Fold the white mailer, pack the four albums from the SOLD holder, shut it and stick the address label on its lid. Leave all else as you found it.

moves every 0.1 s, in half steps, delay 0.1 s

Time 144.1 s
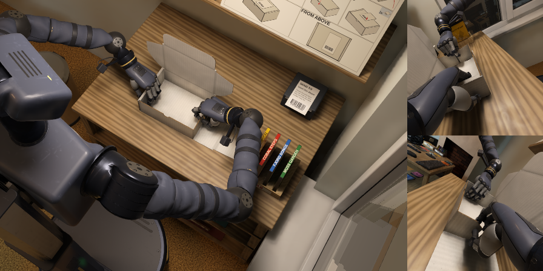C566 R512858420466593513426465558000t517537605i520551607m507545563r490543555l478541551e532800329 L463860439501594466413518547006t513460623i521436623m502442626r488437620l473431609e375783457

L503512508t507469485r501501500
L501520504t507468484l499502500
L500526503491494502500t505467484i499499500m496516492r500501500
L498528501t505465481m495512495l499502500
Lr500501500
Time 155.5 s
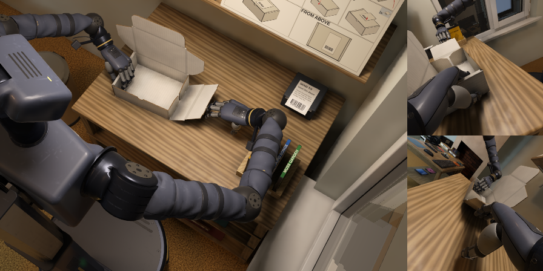C566 R527851414471595515417467545085t515499624i521597625m504601625r488602622l473592608e536795329 L440861456499591459419523554007t518455623i520427625m504439628r488439621l473437609e366785455

R427452543509500518500t500505500i500493500m500495500r500495500l500494501e492510506 Lt499490496i501500500
R426460541508500517500t500505500i500494500m500495500r500495500l500495500e487516510 Lt499488495i500502500m500513495
R429472541507500512500t500505500i500494500m500495500r500495500l500495500e487516512
R432484539505500506500t500505500i500494500m500495500r500495500l500496500 Lt499488495
R437500535502500503500t500504500i500494500m500495500r500495500l500496500
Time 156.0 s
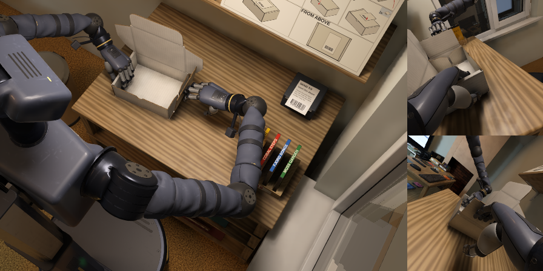C566 R506840425457588523423452542068t515506624i521587625m504591625r488594622l473583609e534798332 L440861456499591459419523554006t518454623i521427625m503438628r488439621l473437609e366785455

R444512532t500504500i500495500m500495500r500495500l500496500 Lt499490496i500499500
R453522528498500497500t500504500i500495500m500495500r500495500l500496500 Lt499491496
R460528523495500494500t500504500i500495500m500495500r500495500l500496500
R462534519493500488500t500504500i500496501m500495501r500495500l500496500 Lt499491497i500499500
R465540514491500484500t500504500i500496501m500496501r500495500l500496500 Lt499490496
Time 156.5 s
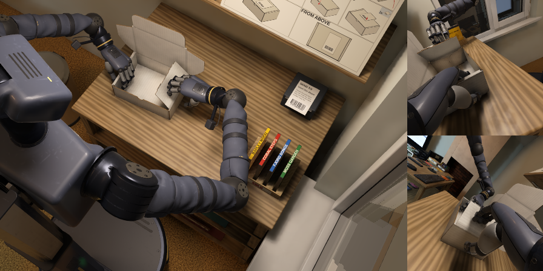C566 R493843432458588522423452542051t515513624i521577625m504581625r488586622l472576609e529802337 L440861456499591459419523554007t517455623i521427625m503439628r488439621l473437609e366785456

R472540509488500481500t500504500i501496500m500495500r500495500l500496500 Lt499489496i500501500
R478538507487500480500t500504500i501495500m500494500r499495500l500495500
R484532505486500481500t500504500i500499500m500494500r499495500l500495500 Lt499490496
R491528502481500482500t500504500i500501500m500495500r500495500l500495500e507484525 Lt499491496i500499500m502512495
R496526501481500484500t500501500i500499500m500499500r500493500l500499500 Lt499492497
